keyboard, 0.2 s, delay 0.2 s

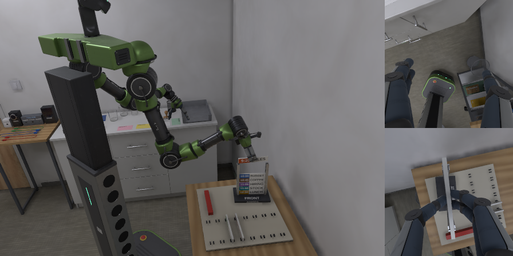R 258 806 1143, 37 92 -10, -6 -9 -99, 3, tips 0 -10 145, 12 9 146, -12 9 146. L -158 899 1842, 5 100 5, 95 -3 -30, 126, tips 0 75 145, 12 -74 147, -12 -74 147. Base. Camera 1870, -3 47 88, 100 6 0

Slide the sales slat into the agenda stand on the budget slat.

R> a2 f9 x3
